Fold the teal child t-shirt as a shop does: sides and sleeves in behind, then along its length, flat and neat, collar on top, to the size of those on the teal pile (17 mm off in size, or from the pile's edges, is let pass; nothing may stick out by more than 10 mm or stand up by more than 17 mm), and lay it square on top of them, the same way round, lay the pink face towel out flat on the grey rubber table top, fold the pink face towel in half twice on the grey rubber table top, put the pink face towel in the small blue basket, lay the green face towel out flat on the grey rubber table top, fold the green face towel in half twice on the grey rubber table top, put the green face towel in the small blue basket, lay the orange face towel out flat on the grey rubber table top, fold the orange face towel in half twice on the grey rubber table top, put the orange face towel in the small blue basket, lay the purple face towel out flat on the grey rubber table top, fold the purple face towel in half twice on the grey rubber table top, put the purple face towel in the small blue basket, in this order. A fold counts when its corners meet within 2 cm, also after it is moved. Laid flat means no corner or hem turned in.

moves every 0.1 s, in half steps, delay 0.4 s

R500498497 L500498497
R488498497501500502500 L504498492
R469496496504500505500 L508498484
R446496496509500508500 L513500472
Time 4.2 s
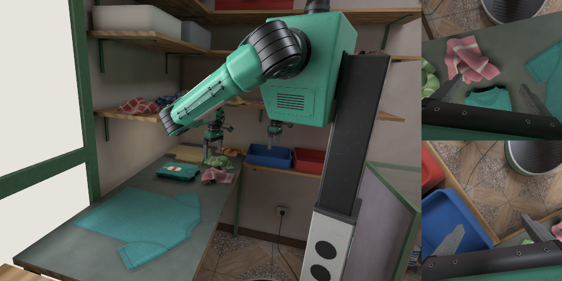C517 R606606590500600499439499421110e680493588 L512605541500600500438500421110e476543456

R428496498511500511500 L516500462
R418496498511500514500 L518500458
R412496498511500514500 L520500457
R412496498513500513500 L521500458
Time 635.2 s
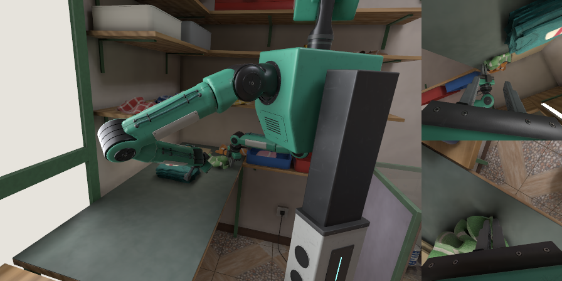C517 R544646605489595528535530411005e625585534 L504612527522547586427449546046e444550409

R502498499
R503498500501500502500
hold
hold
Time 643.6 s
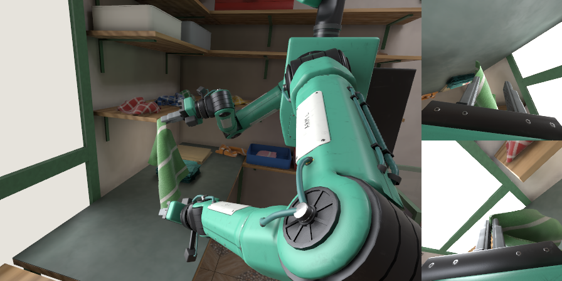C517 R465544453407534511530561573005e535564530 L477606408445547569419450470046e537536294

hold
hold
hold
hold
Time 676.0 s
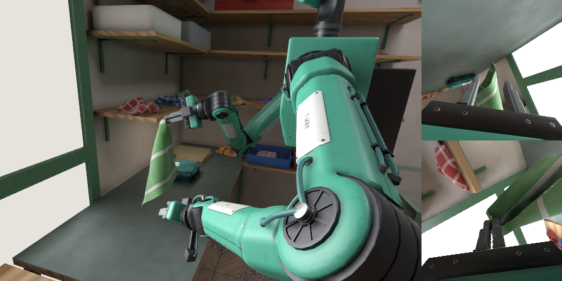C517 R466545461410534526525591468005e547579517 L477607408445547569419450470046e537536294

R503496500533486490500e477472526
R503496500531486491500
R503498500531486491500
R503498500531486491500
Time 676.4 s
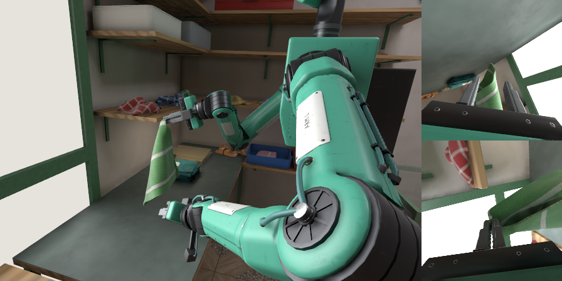C517 R466545461410534526534594493005e542575521 L477607408445547569419450470046e537536294

R503496500531486491500
R504496499531484491500
R504496499531484491500
R503496500531486491500
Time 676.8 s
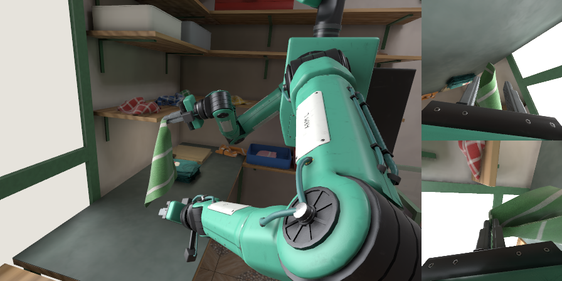C517 R466545460409534525539591517005e538569526 L477607408445547569419450470046e537536294

R503498500531486491500
R503498500528488491500
R504498499518492494500
hold
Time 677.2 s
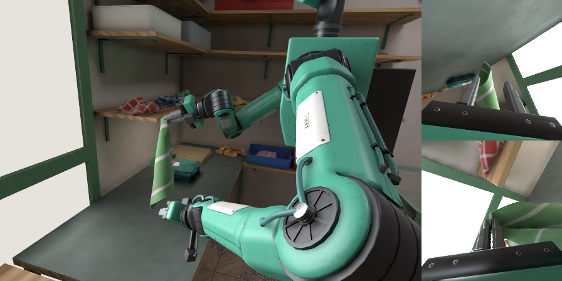C517 R466544460409535523541579545005e535563531 L477607408445547569419450470046e537536294

hold
hold
R502498503503498500500
R502496503513494497500
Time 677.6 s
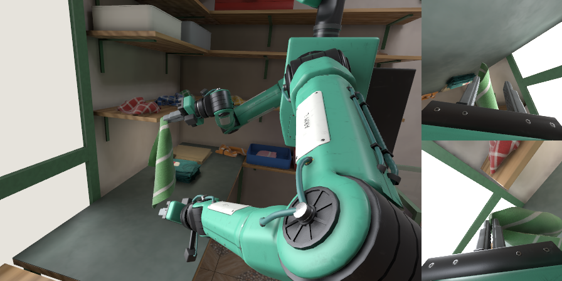C517 R466544460409536522541568561005e532558533 L477607408445547569419450470046e537536294

R503496500525490493500
R504498499531486491500
R504498499533486490500
R504496499533486490500
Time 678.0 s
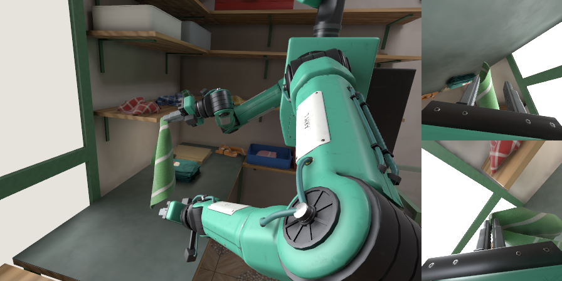C517 R466544460409535522541567563005e532558534 L477607408445547569419450470046e537536294

R503496500531486491500
R503498500530484489500
R504498502530484489500
R504496502531486491500
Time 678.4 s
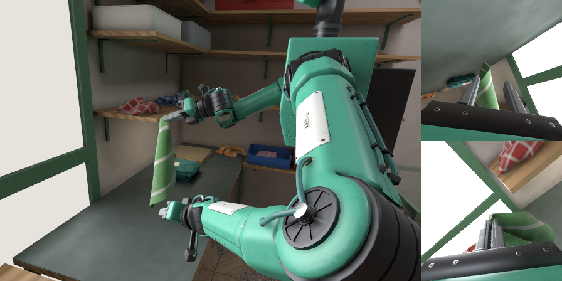C517 R466544460409536521538550578005e529552536 L477607408445547569419450470046e537536294

R503498500532486493500
R503498500532486493500
R504496502532486493500
R504496502532484493500
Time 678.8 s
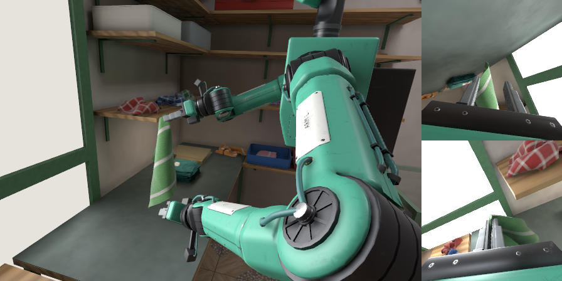C517 R466544459410538520530524592005e526545539 L477607408445547569419450470046e537536294

R503498500531484491500
R503496500529486492500
R504498499531486494500
R506498501532484493500
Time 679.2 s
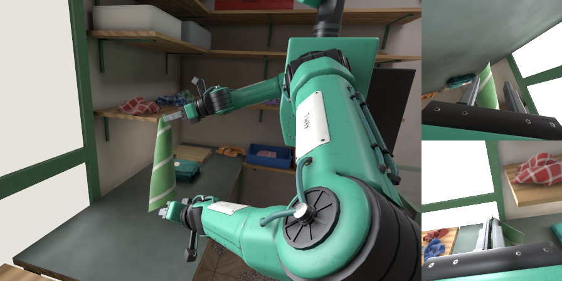C517 R466544459410538519520499598005e523537541 L477607408445547569419450470046e537536294

R504496502532484493500
R504496502531486491500
R503498500531486491500
R503498500532486493500
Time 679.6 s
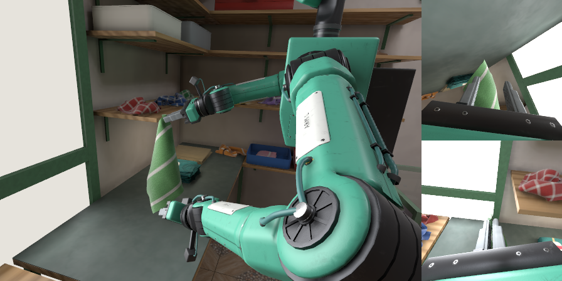C517 R466544459409538518509475596005e521530542 L477607408445547569419450470046e537536294

R504498502532486493500
R504496502529484492500
R504496502529484492500
R504496502532486493500
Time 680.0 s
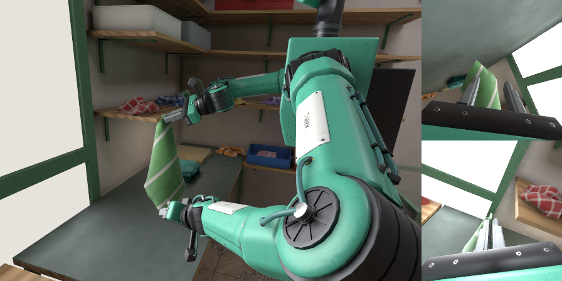C517 R466544459410540518496452588005e519521543 L477607408445547569419450470046e537536294

R504498499532486493500
R503498500524488494500
R504498502515492496500
R504498502509496498500
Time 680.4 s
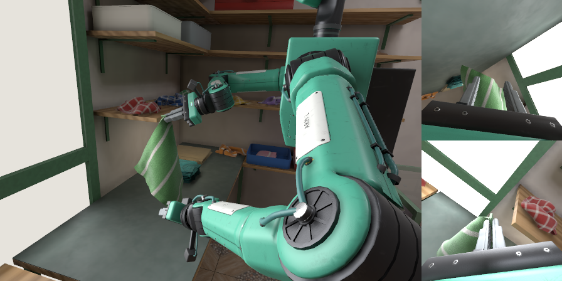C517 R466544459410540517485435575005e517513543 L477607408445547569419450470046e537536294

hold
hold
hold
hold
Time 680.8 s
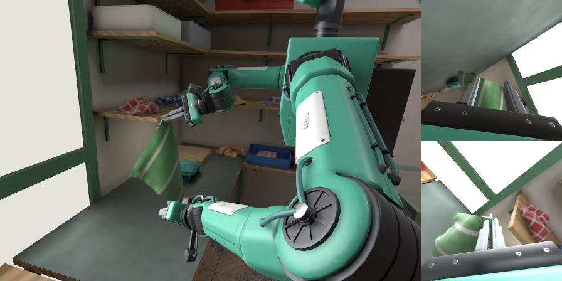C517 R467544459410541517476423559005e517507542 L477607408445547569419450470046e537536294

hold
hold
hold
hold
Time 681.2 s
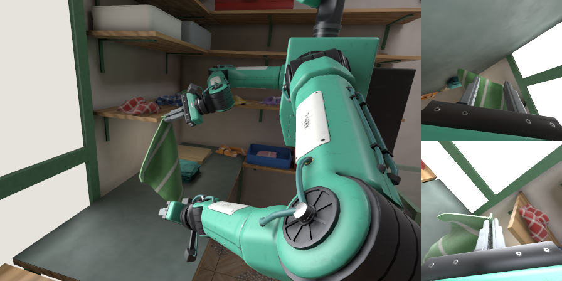C517 R466544459410541517476423559005e516506542 L477607408445547569419450470046e537536294

hold
hold
hold
hold
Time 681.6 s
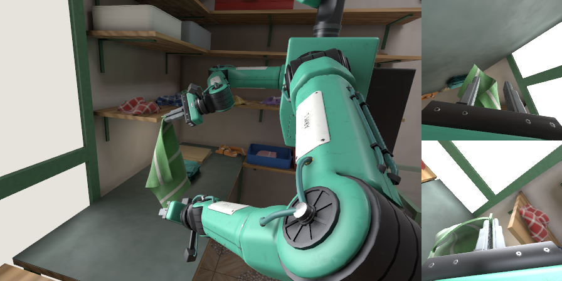C517 R466544459410541517476423559005e516506542 L477607408445547569419450470046e537536294

hold
hold
hold
hold
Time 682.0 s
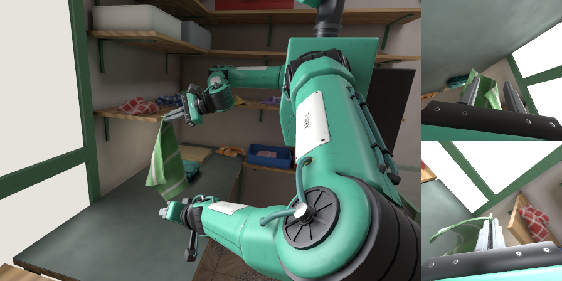C517 R466544459410541517476423559005e516506542 L477607408445547569419450470046e537536294

hold
hold
hold
hold
